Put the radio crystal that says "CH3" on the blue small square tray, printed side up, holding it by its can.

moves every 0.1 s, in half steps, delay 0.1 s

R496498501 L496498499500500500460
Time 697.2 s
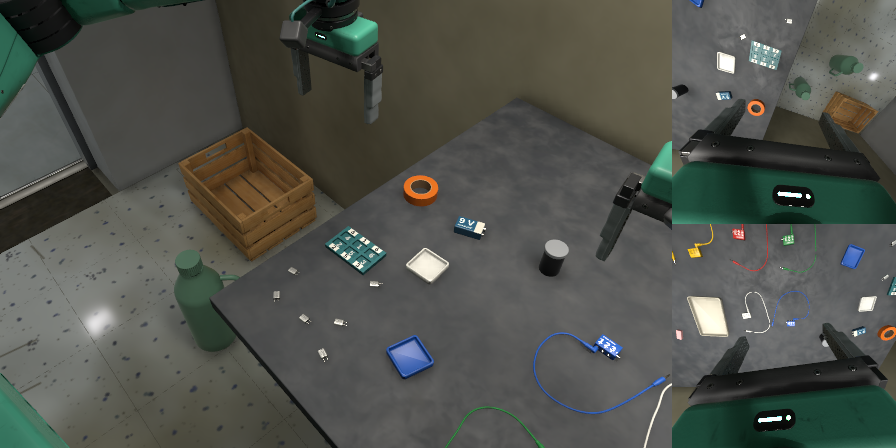C547 R575609326500600499422500563110e565566235 L499617414500600500422500563110e405573414

L493514491498492500460
R498496498 L489538477496480501460
L486562468494472501460
L483576460494468503465
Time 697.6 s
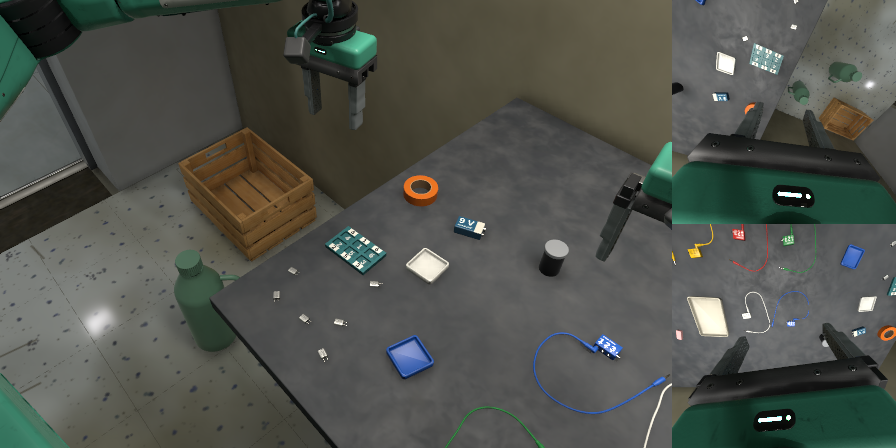C547 R575609326500600499422500563110e565566235 L497624410499600498415501553039e404577415

L482586458494468503500
L482588458494470501500
L483588462492470501500
L483588464492468501500e495538507
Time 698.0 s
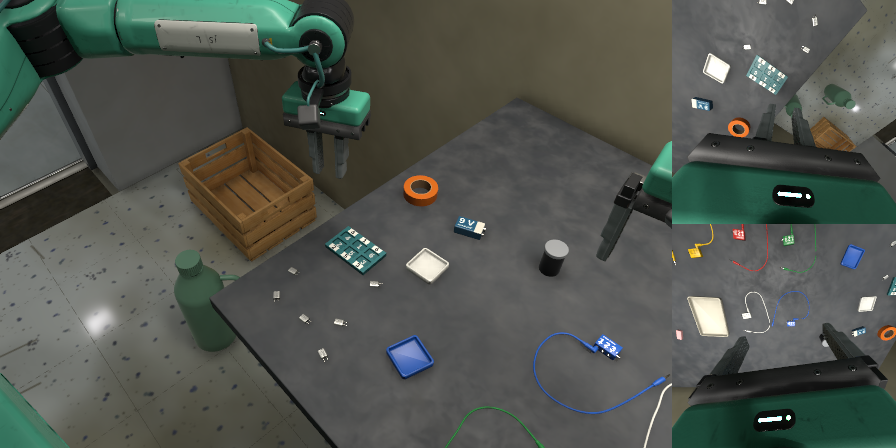C547 R575609326500600499422500563110e565566235 L494643401499600493405501532025e401586418

L486592468494468501500e501538504
L488592471494470503500e499548504
L489582475494470503500e499550504
Re501498506 L492564483494470501500e498538502
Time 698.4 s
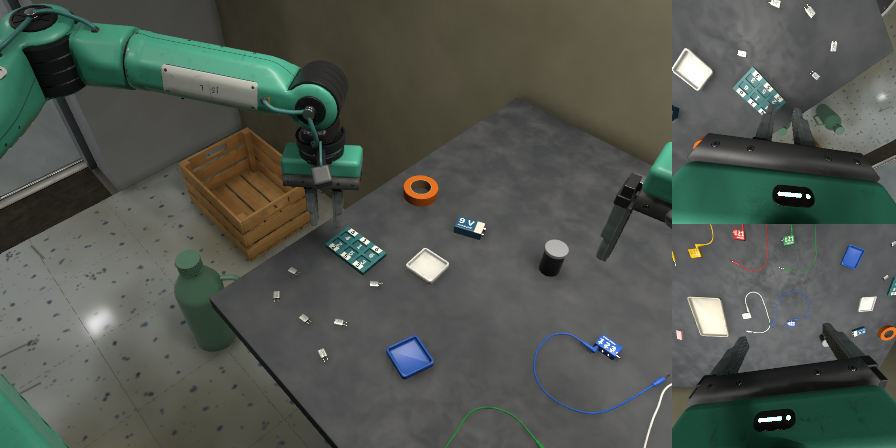C547 R575609326500600499422500563110e566565235 L492663395499599488400500509025e401595419

L495540491496476501500
L497516496
hold
hold
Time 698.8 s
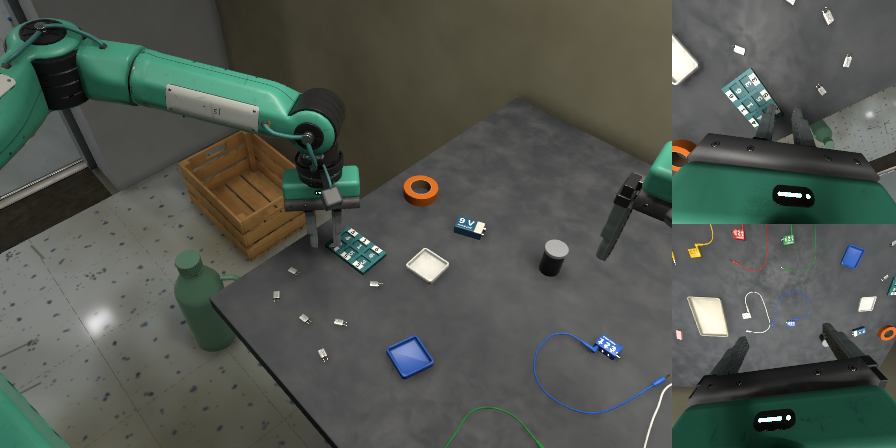C547 R575609326500600499422500563110e565566235 L491668394500599487400500499025e400597419

hold
hold
L496498501
L496496501
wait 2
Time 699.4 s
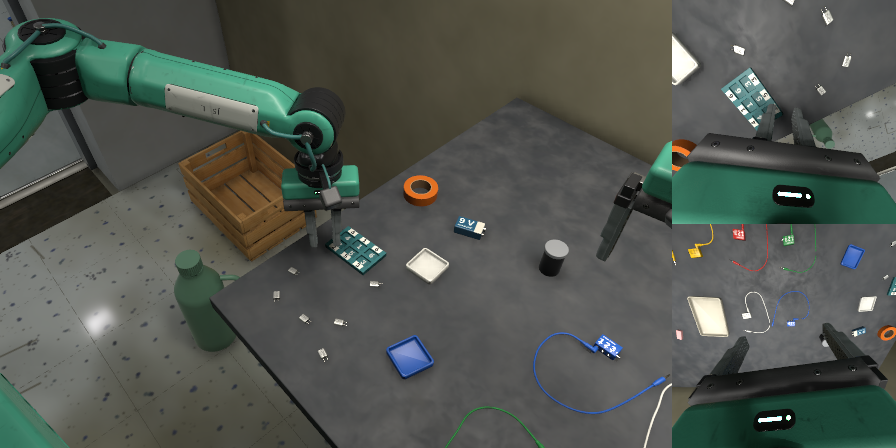C547 R575609326500600499422500563110e565566235 L491668394500599486400500499025e400597419

L496498499498494500500
L496498499499468504500
L498498500501440508500
L500498500501426510500
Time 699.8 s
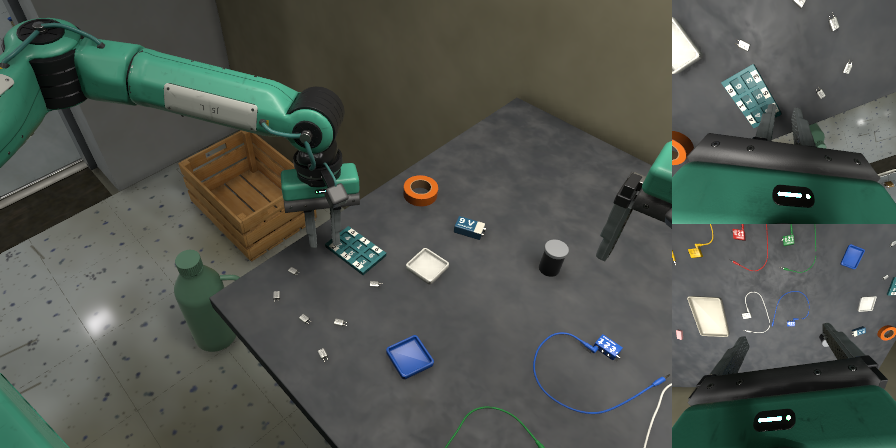C547 R575609326500600499422500563110e565566235 L491668394500599486402498483025e400597419

L498498498499424510500
L496500499499424510500e502494500
Re501500506 L500500498501428510495
L514498484503440506500e521488493
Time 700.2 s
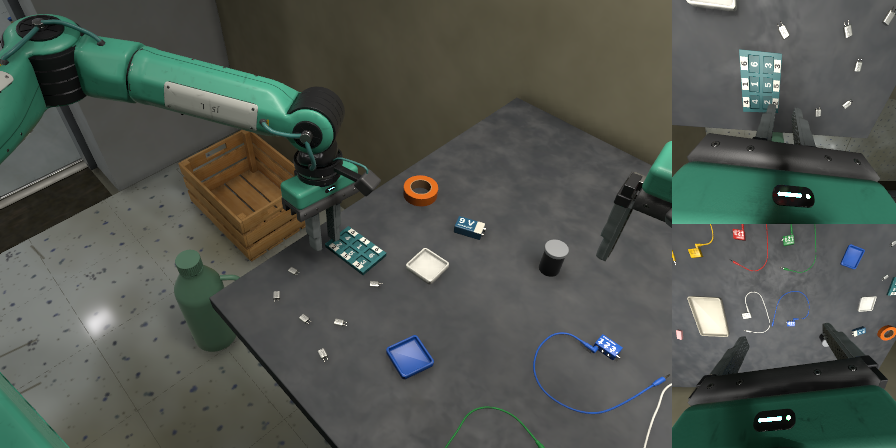C547 R575609326500600499422500563110e566565234 L491668394500599486431490428024e401596419

L528500470506454503500
R498496500 L541494458508460503500
L546500450508462503500
L550500449510462503500
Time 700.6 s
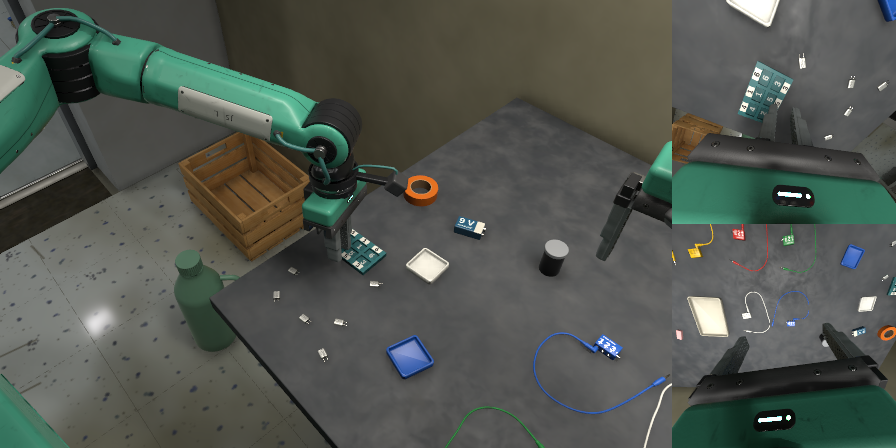C547 R575609326500600499422500563110e565566235 L499668385501600492457493410020e411593415

L548500451510462503500
L539502460508464501500
L528502470508466501500
L514500484506478501500
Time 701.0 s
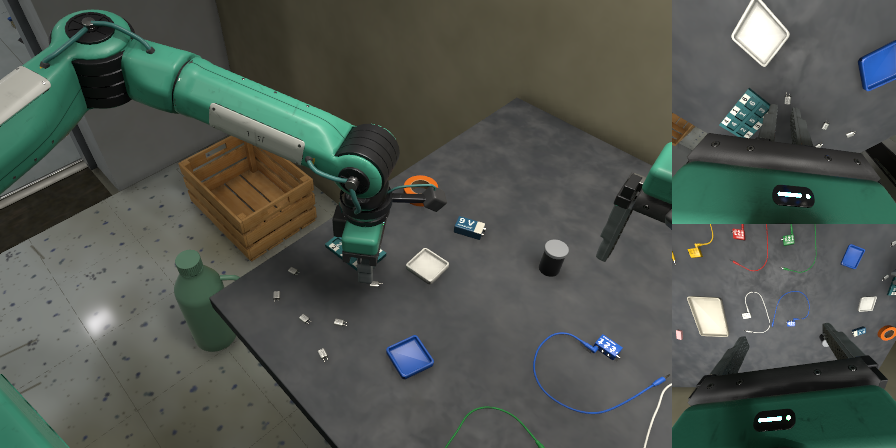C547 R575609326500600499422500563110e565566235 L508669377500600499483499401020e423591409

L503498494502492500500
hold
L496498501
hold
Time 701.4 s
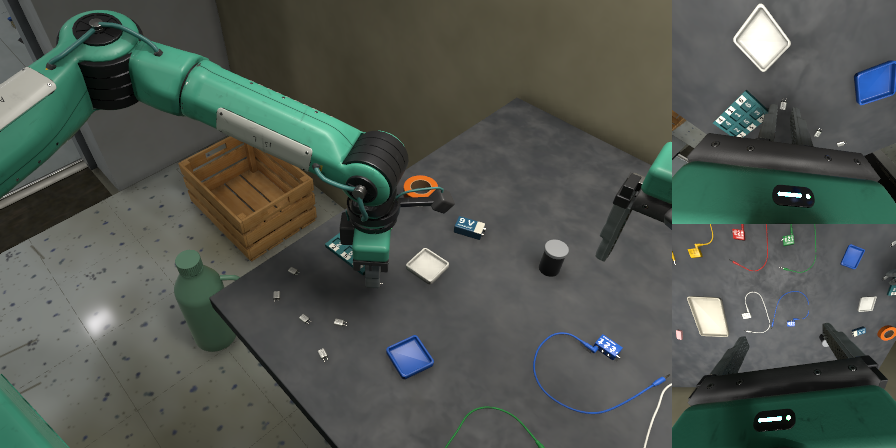C547 R575609326500600499422500563110e565566235 L509669376500600500487500401020e424591409

hold
L498510500
L500522502
L500522502
L498514500
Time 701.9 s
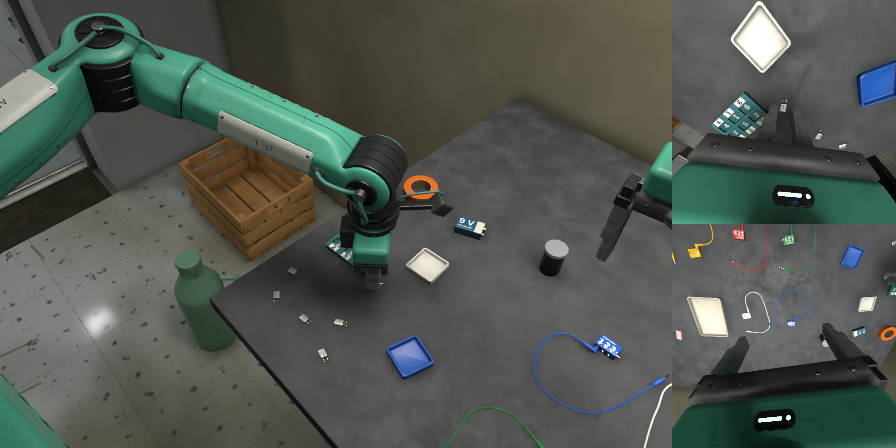C547 R575609326500600499422500563110e565566235 L509672376500600500487500401020e424593409

L498510498
L498508498
hold
hold
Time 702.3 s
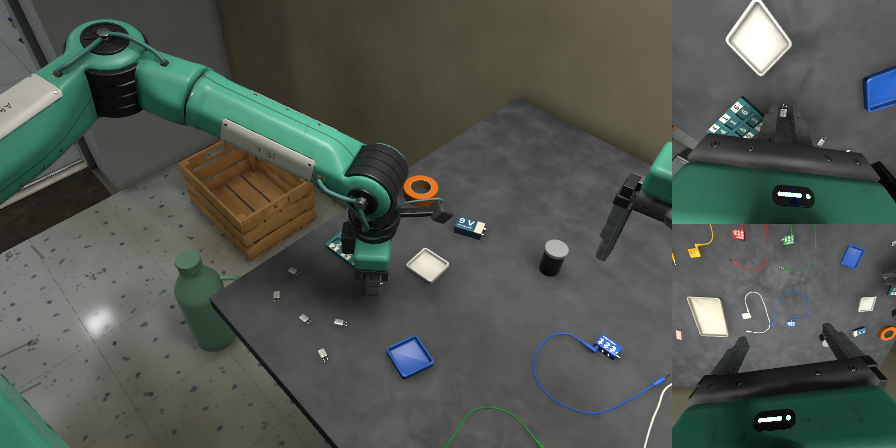C547 R575609326500600499422500563110e565566235 L510674376500600500487500401020e425594409

hold
L498500500500500500495
hold
hold
hold
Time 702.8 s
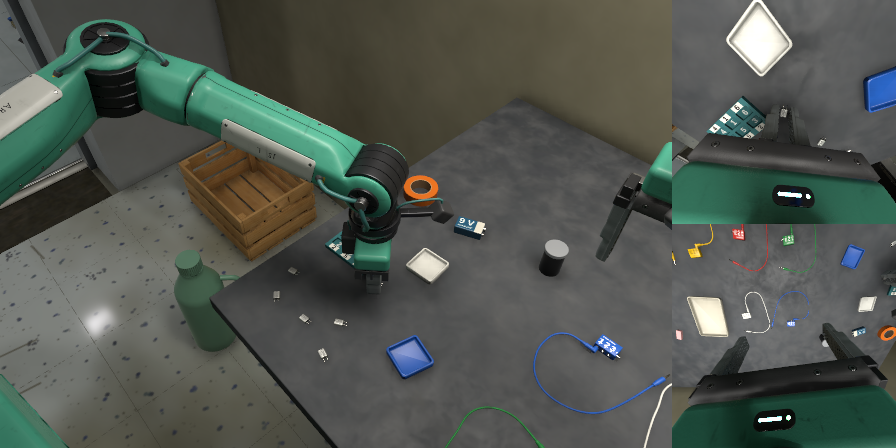C547 R575609326500600499422500563110e565566235 L510674376500600500487500401015e425594408

L496500501500500500494
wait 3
L498500498
hold
hold
L498488498
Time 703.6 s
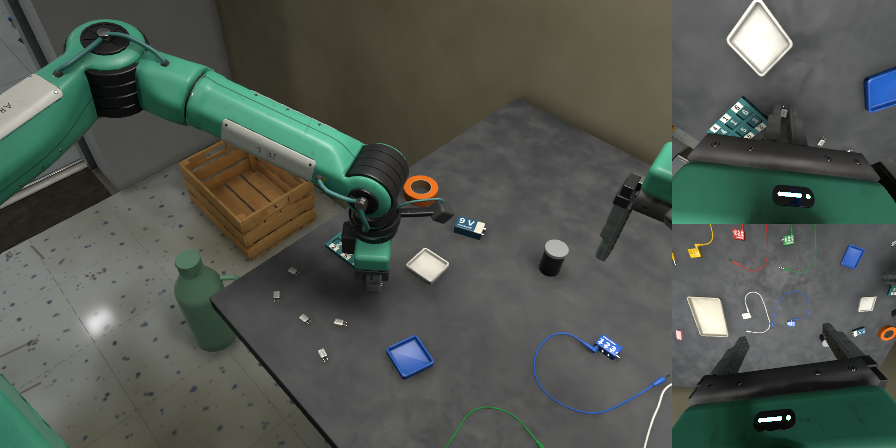C547 R575609326500600499422500563110e565566235 L510674376500600500487500401010e425594408

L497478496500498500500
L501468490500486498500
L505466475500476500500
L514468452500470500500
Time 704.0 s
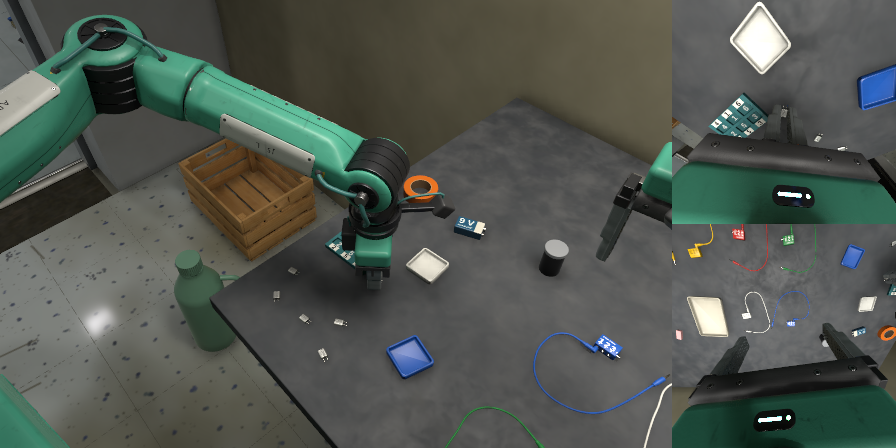C547 R575609326500600499422500563110e565566235 L510669375500600500494500400010e425591408

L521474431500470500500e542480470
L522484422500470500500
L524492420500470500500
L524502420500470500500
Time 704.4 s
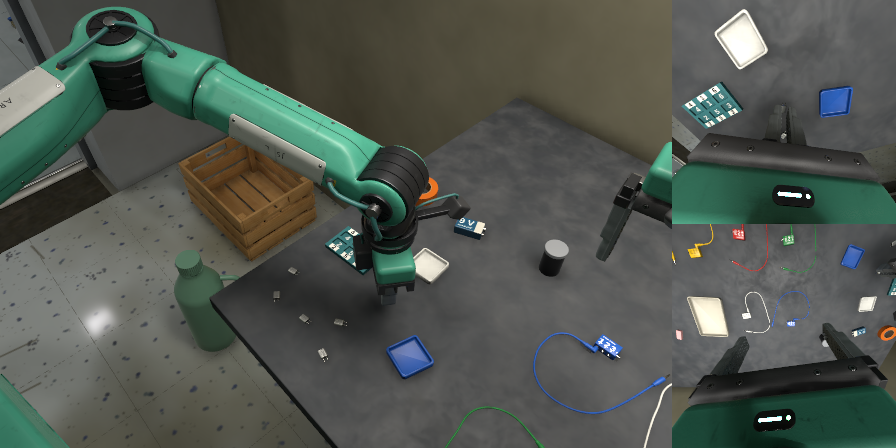C547 R575609326500600499422500563110e565566235 L515665360500600500516500401008e435588401

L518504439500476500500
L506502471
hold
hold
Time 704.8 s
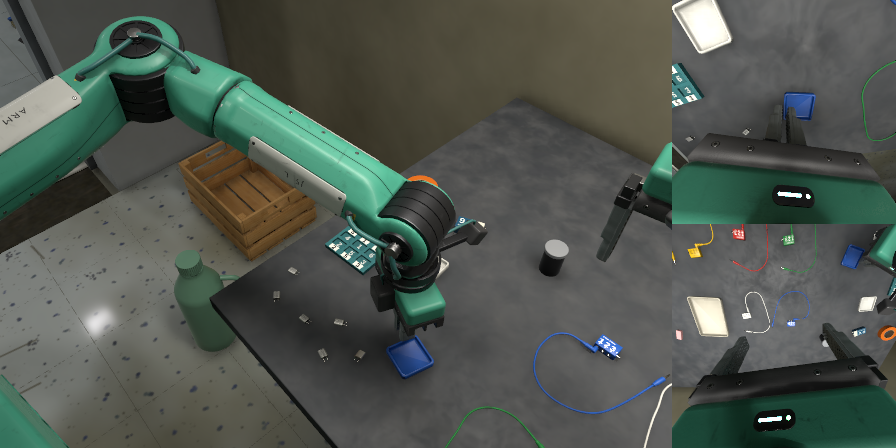C547 R575609326500600499422500563110e565566235 L518666350500600500529500404008e440588397

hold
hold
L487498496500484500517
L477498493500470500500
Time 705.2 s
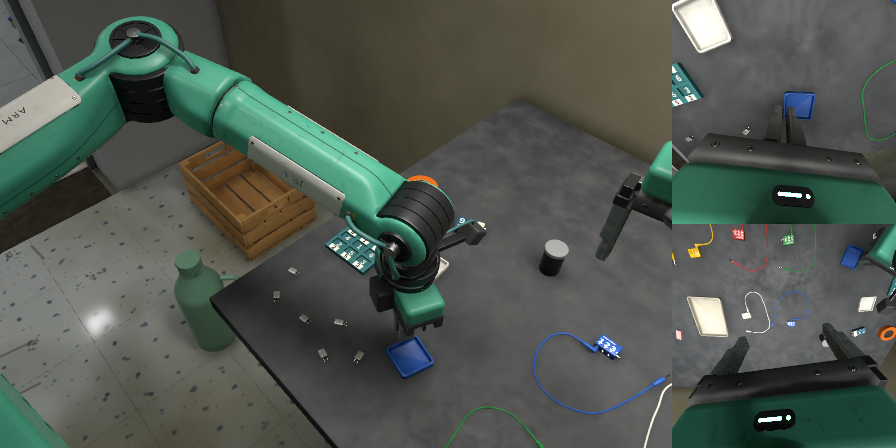C547 R575609326500600499422500563110e565566235 L518666350500600500530500405008e440588397

L469500494500464500500
L465500493500464500500
L462502491500464500500
L464504491500464500500
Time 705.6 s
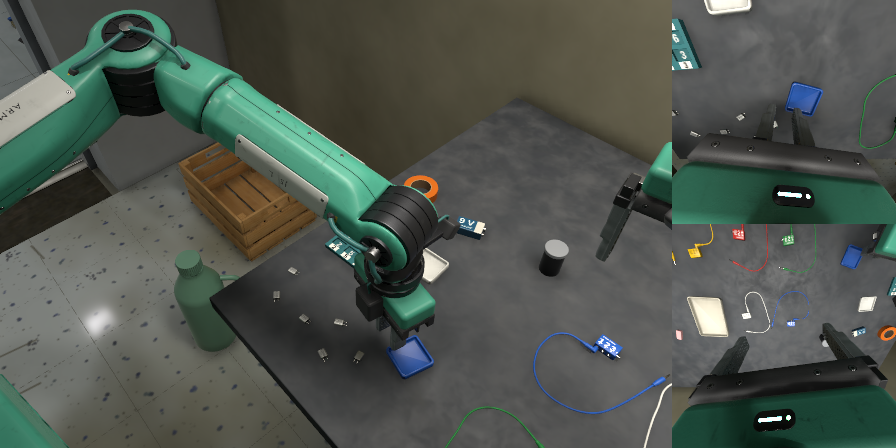C547 R575609326500600499422500563110e565566235 L512666348500600500555500416025e436586400

L464508491500464500500
L466510490500464500500
L473510494500464500500
L481510496500466500500
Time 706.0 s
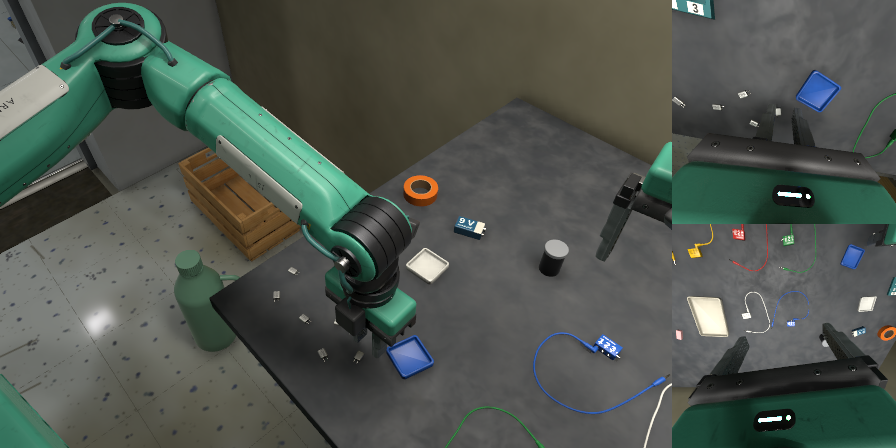C547 R575609326500600499422500563110e565566235 L505668346500600500575500434025e434586402

L490506497500480500500
hold
hold
L494510501500500500500
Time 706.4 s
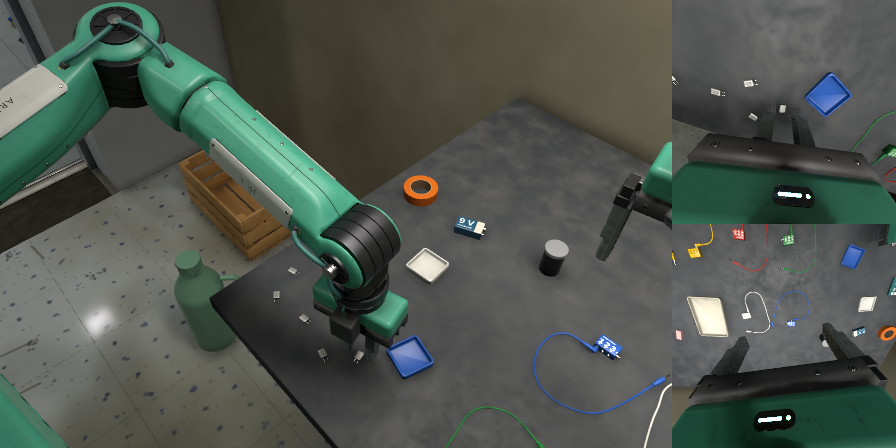C547 R575609326500600499422500563110e565566235 L503670346500600500583500444025e433586402

L492518503500498500500
L494520503
L496514501
L498510498
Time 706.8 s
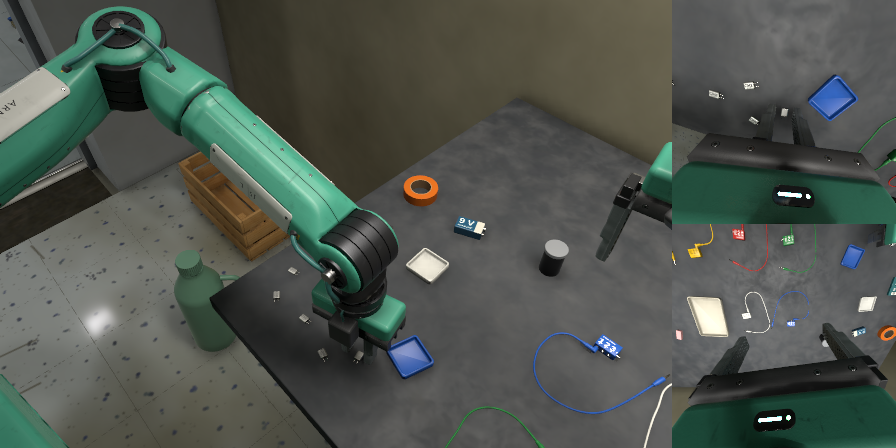C547 R575609326500600499422500563110e565566235 L503673347500600500583500445025e433588402

L498506498
L498504500
hold
hold
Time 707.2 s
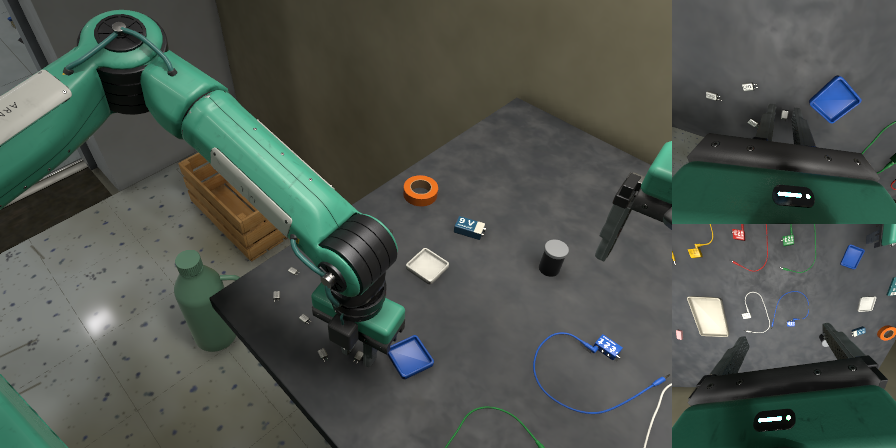C547 R575609326500600499422500563110e565566235 L502674346500600500583500445024e434589402

L498500500505500507490
L498496500510500513500
L498496498508500511500
L496498501
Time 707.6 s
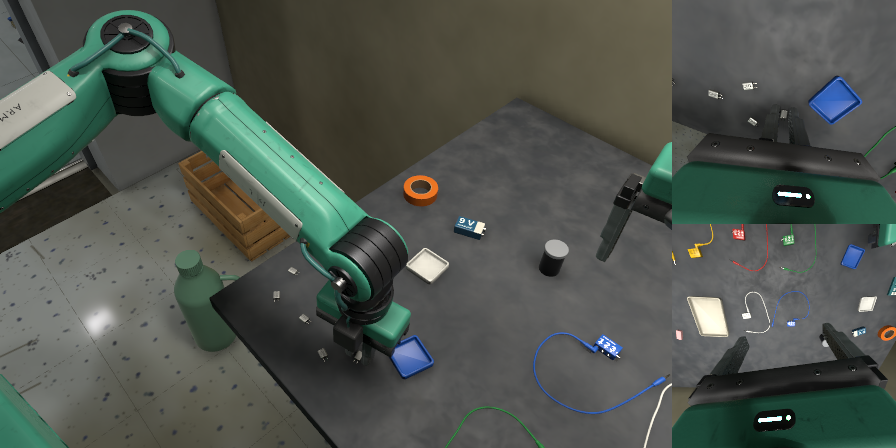C547 R576609326499600499422500563110e565566235 L503673346493600504583508445014e437587399

hold
L496500501500500500485
hold
hold
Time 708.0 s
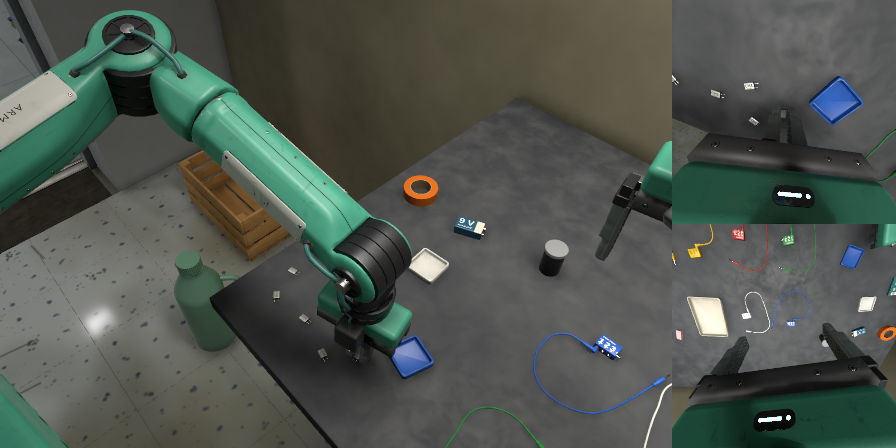C547 R575609326500600499422500563110e565566235 L502673347493600504583508445009e437587399

hold
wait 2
L498500498500500498510
L498500498500500500495
L498500498500500500494
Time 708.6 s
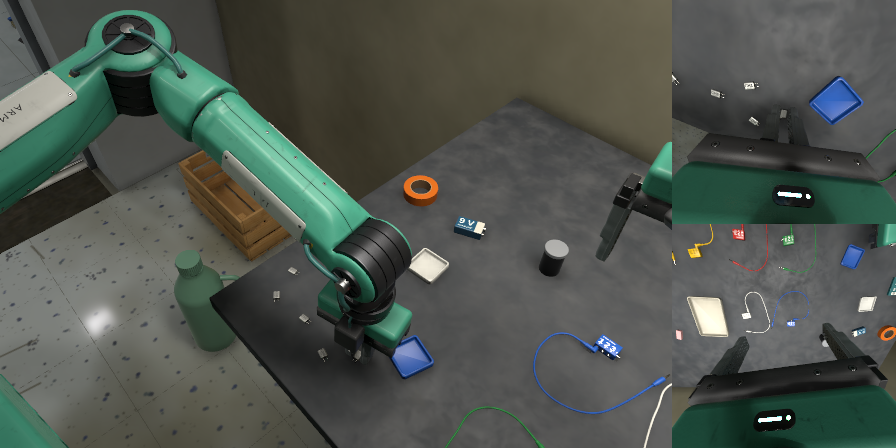C547 R575609326500600499422500563110e565566235 L502673347493600505583508445019e437587399

L498500500500500500481
L498500500
hold
hold
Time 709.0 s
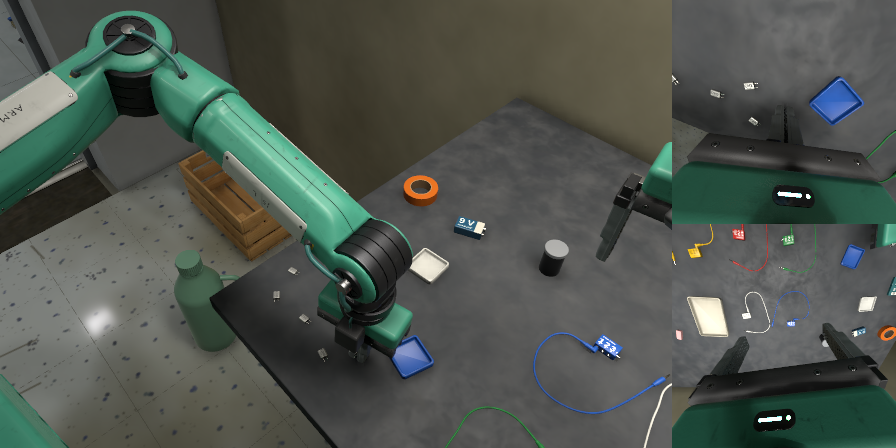C547 R575609326500600499422500563110e565566235 L502674347493600505583509445003e437587399

hold
hold
hold
L498498500492500487500
L498498500484500474500
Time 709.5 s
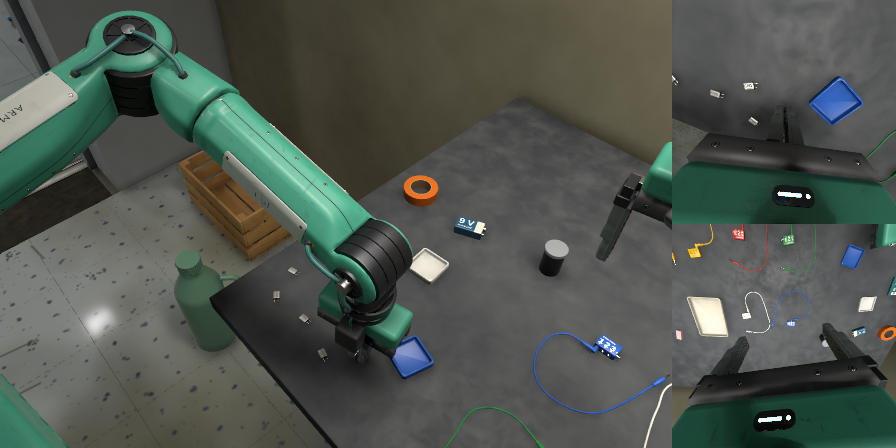C547 R575609326500600499422500563110e565566235 L502674347493600505583509445003e437587399

L496496501480500468500
L496496501477500467500e435522545
L498496500477500467500
L498494500480500470517
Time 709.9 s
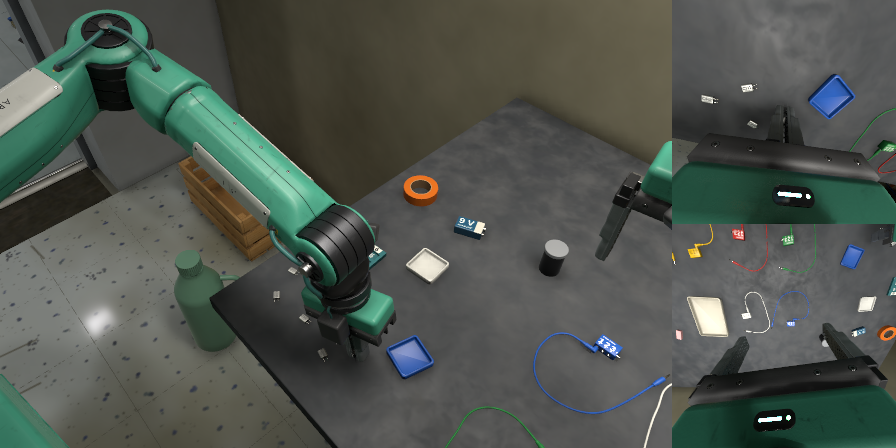C547 R575609326500600499422500563110e565566235 L502673347514599491582483445003e425591408

L498492498487500481500
L496496501495500493500
L498496500
L498496500502500502505
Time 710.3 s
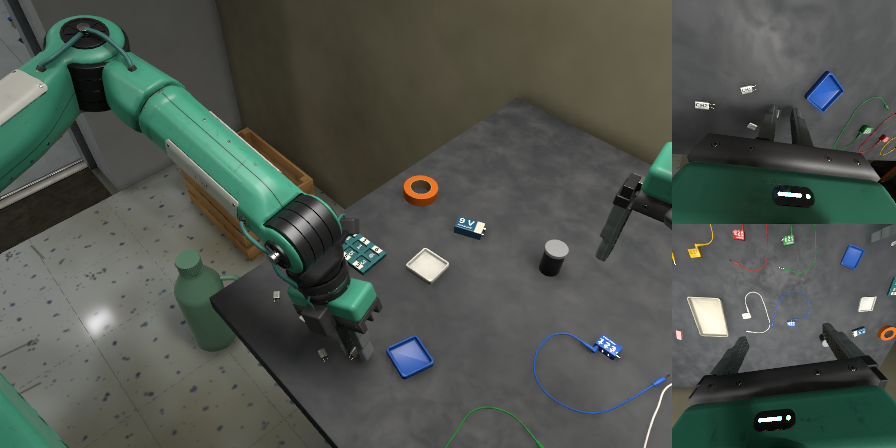C547 R575609326500600499422500563110e565566235 L502672346528594481578466448020e416595413

L498492498508500511500
L498490498513500520500
L498488498518500526500
L498490498518500526500
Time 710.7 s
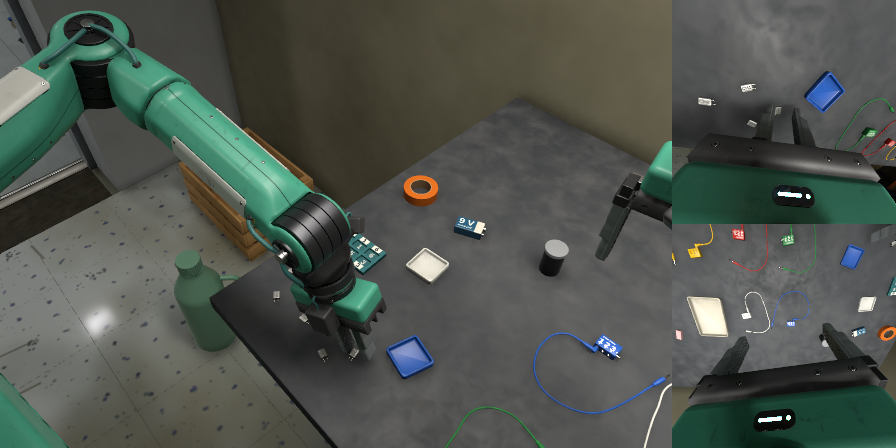C547 R575609326500600499422500563110e565566235 L502671346519597487581478446025e424590409

L498492498517500524500
L496494501515500524500
L496496501510500515500
hold
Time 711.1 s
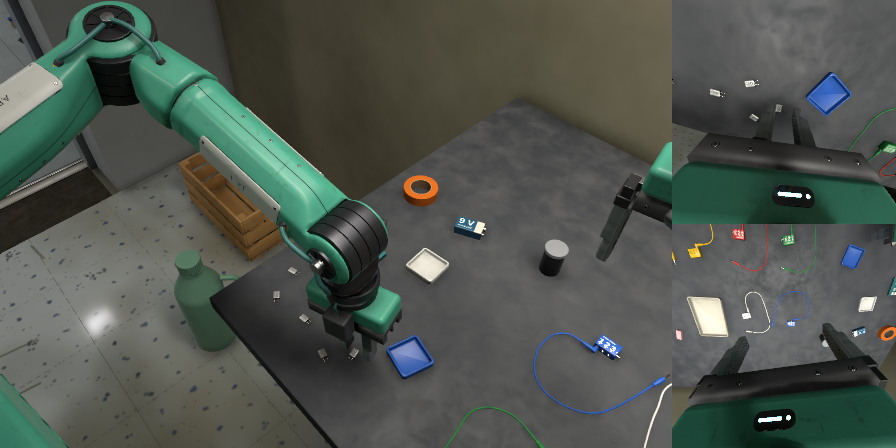C547 R575609326500600499422500563110e565566235 L502669346501600499583499445025e433586402

hold
L491510505500502500500
L487520508500504500500
L489520506
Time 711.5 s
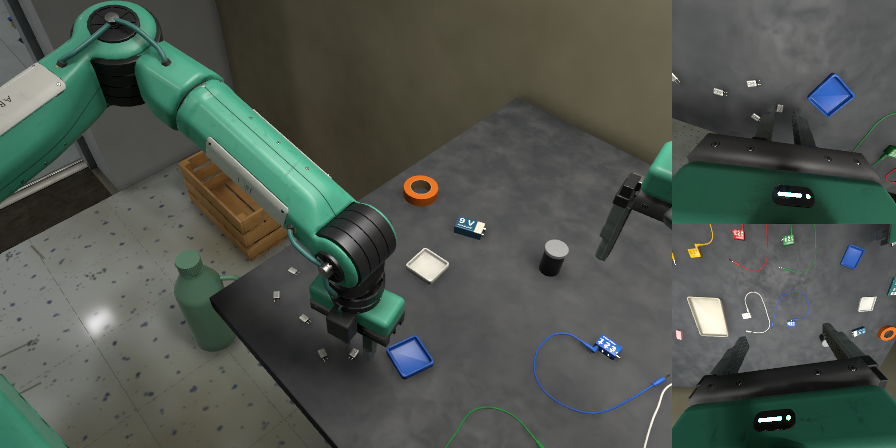C547 R575609326500600499422500563110e565566235 L502670347500600500583500444025e432586403

L494514501
L498510498
L498506500
L498504500
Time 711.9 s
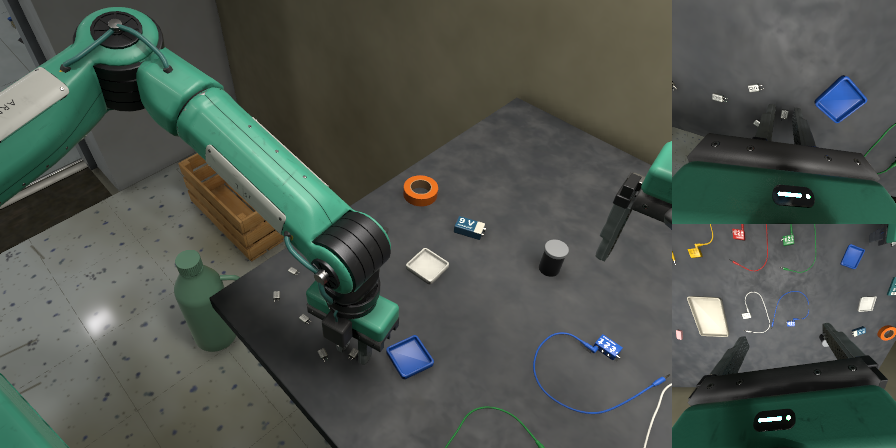C547 R575609326500600499422500563110e565566235 L501674348500600500582500443025e432588403

hold
hold
L498502500500500500489
L498500500500500500484
hold
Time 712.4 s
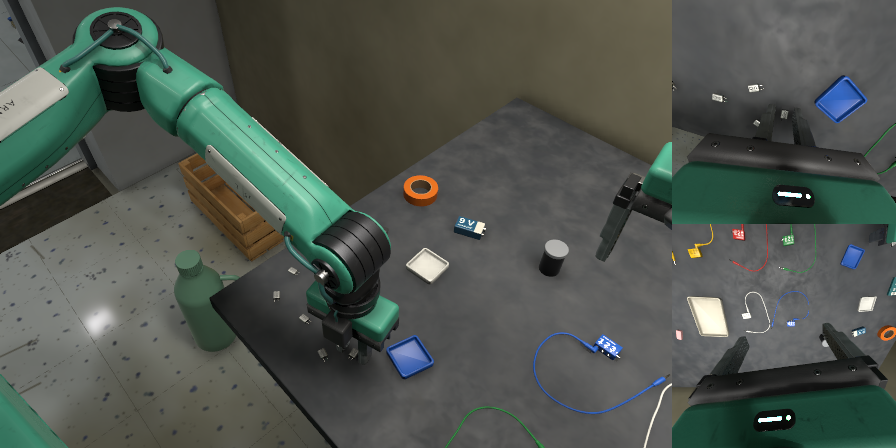C547 R575609326500600499422500563110e565566235 L501674348500600500582500443011e432588403

L498500500500500500497
hold
hold
L498490500
L500478500500502498500
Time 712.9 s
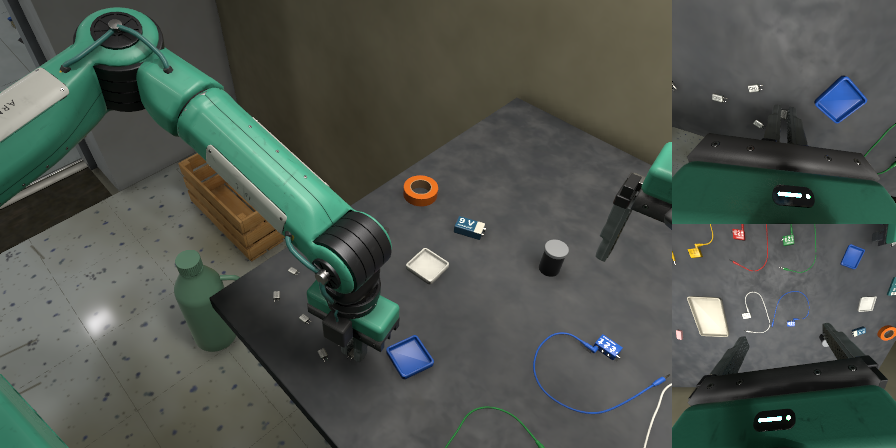C547 R575609326500600499422500563110e565566235 L501674348500600500582500443010e432588403

L506470497500514498500e501480496
L516470496500528500500e513486488
L535474493500536500500
L553480491500536500500
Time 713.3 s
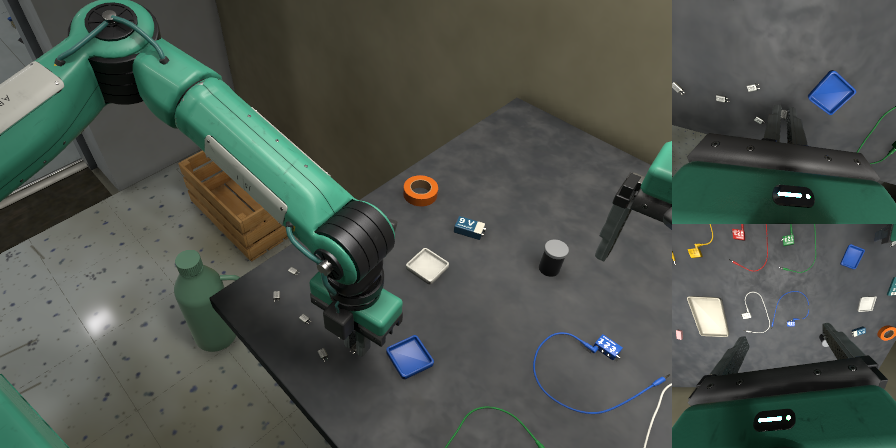C547 R575609326500600499422500563110e565566235 L504668347500600500574500432010e434585401

L563490488500536500500
L563500488502536500500
L547506490500534500500
L531510494500532498500
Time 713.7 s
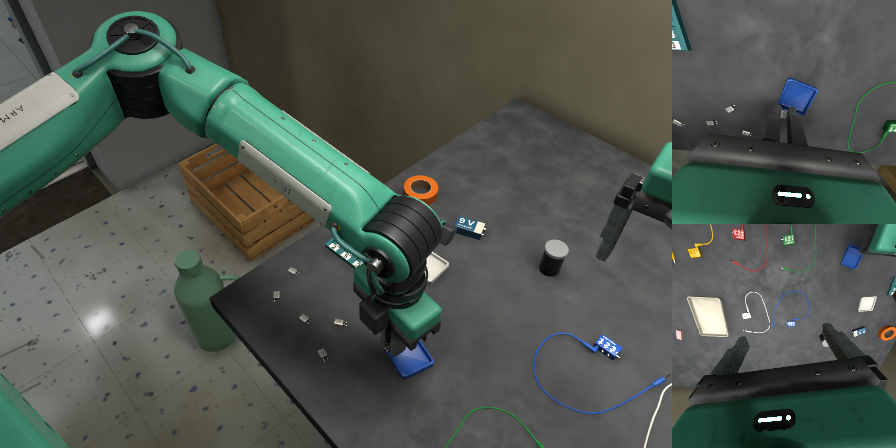C547 R575609326500600499422500563110e565566235 L517667345499600500553501415010e443588395

L514506498500520498500
hold
L498498500
hold
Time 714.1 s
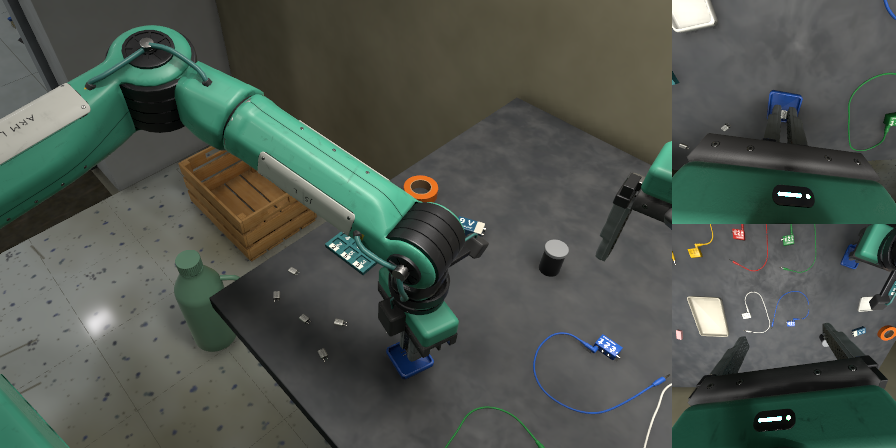C547 R575609326500600499422500563110e565566235 L520668344500600500543500410010e444589393

L498500500
L496508499
L496516499
L496518499
L498514500
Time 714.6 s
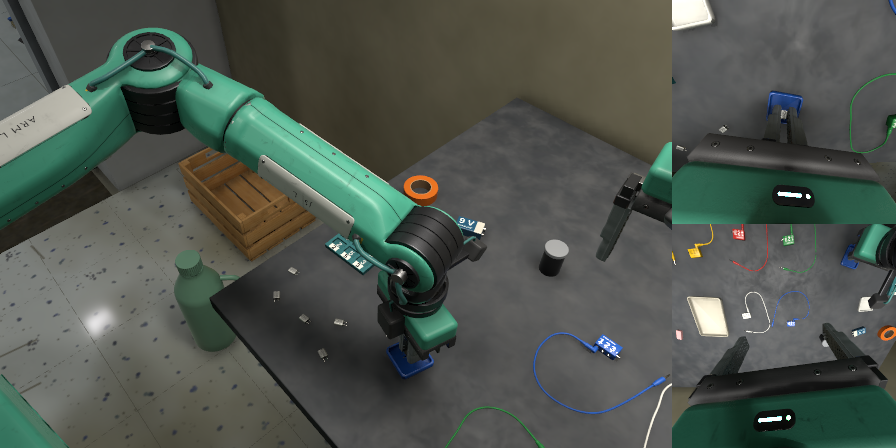C547 R575609326500600499422500563110e565566235 L520671344500600500543500410010e444591393

L498508500
L496504501
hold
hold
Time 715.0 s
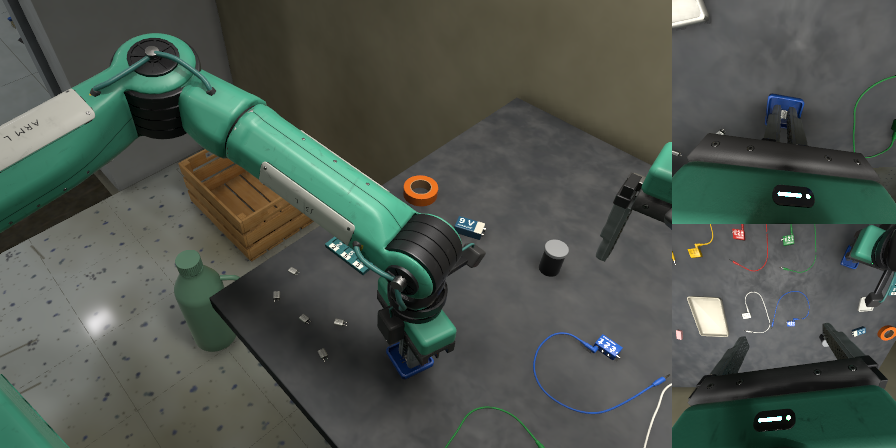C547 R575609326500600499422500563110e565566235 L520673344500600500543500410010e444592393

L498498500
hold
L498498500500502500505
hold
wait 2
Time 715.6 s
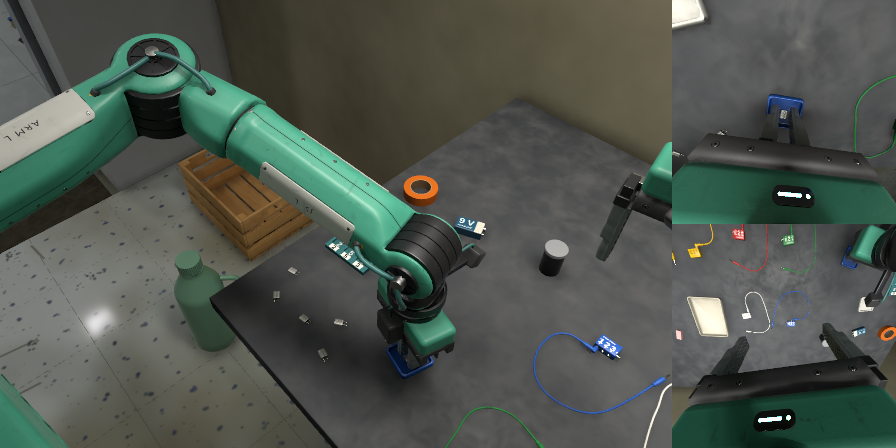C547 R575609326500600499422500563110e565566235 L520673344500600500542500409015e444592393

L498496498
L498480498
L498456500
L498426500
L496406499500500498540
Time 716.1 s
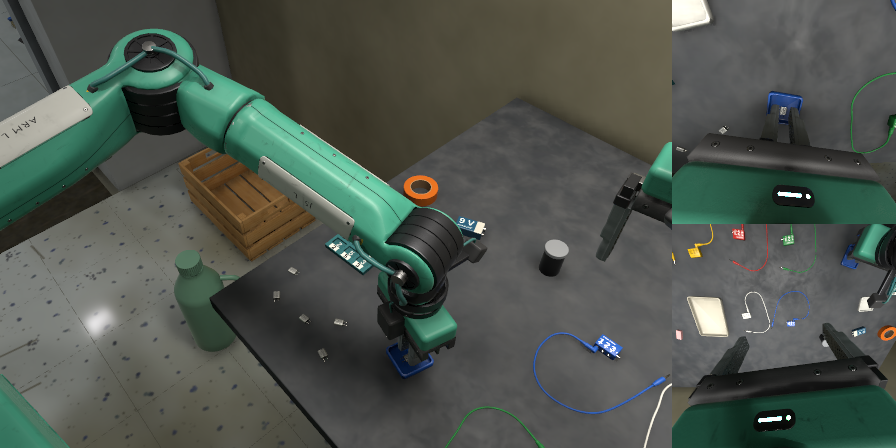C547 R575609326500600499422500563110e565566235 L520667344500600500542500409015e443587394

L496400499500500500540
L496408499500500500540
L498446500500500500540
L498480500500500500540
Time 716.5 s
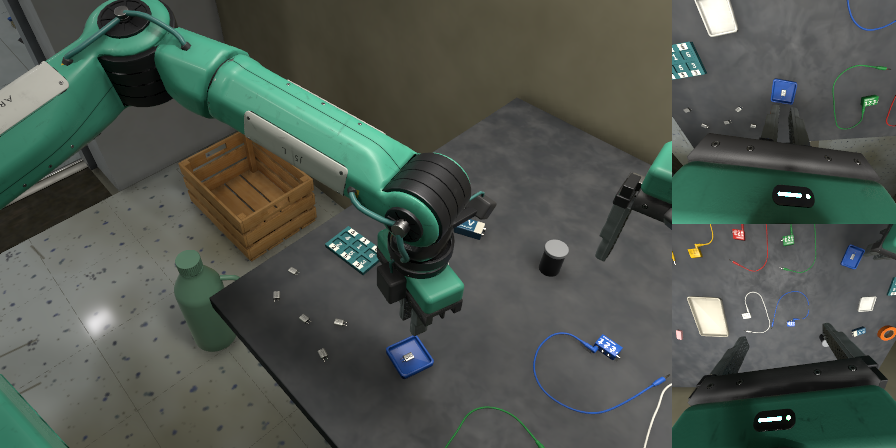C547 R575609326500600499422500563110e565566235 L520647344501600500542500409015e441578394

L498498500500500500540
L498500500500500500540
L496498499500500500540
L496498499500500500540
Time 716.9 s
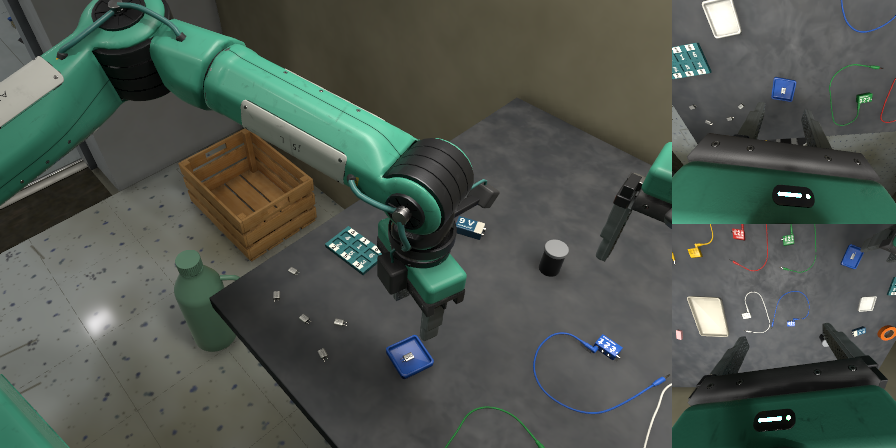C547 R575609326500600499422500563110e565566235 L520647344500600500542500409055e441578394

L498498500500500500540
L498500500500500500540
L498498500500500500534
hold
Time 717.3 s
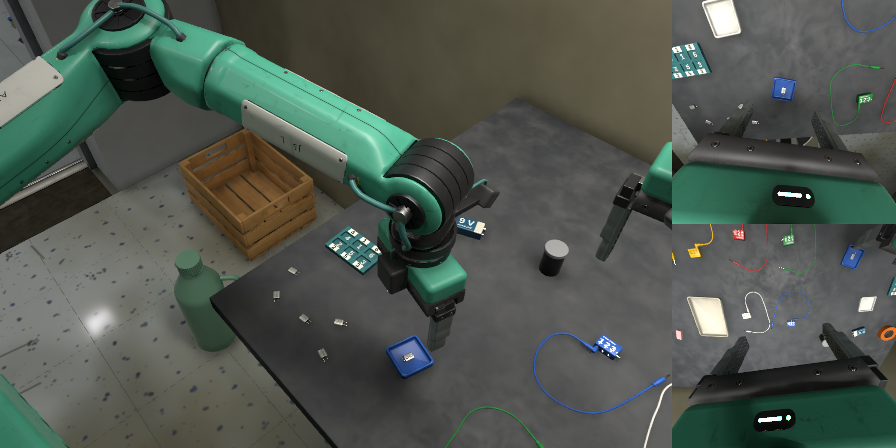C547 R575609326500600499422500563110e565566235 L520647344500600500542500409096e441578394

hold
L496498499
hold
hold
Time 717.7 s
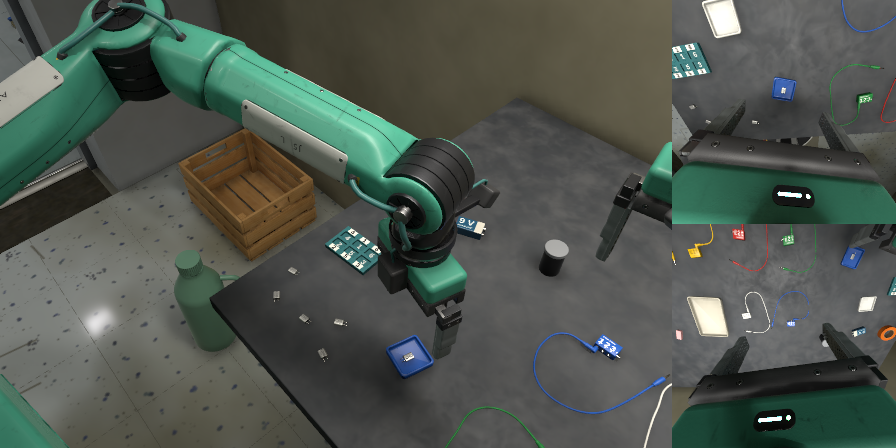C547 R575609326500600499422500563110e565566235 L520647344500600500542500409110e441578394

hold
hold
hold
hold
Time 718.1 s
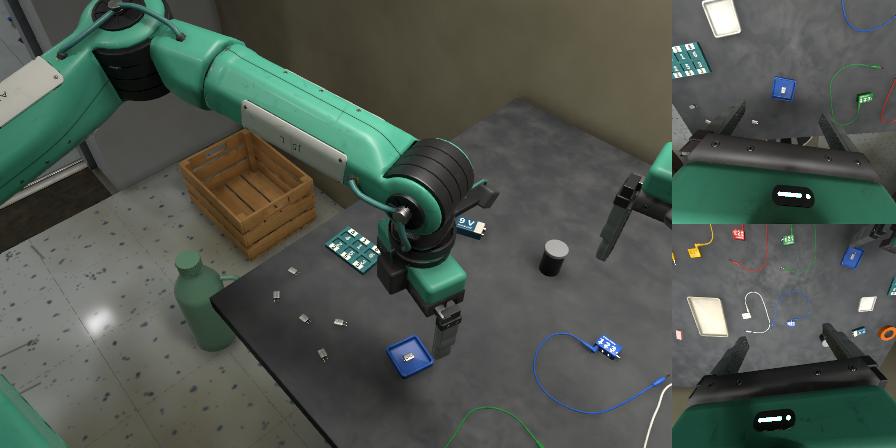C547 R575609326500600499422500563110e565566235 L520647344500600500542500409110e441578394

hold
hold
hold
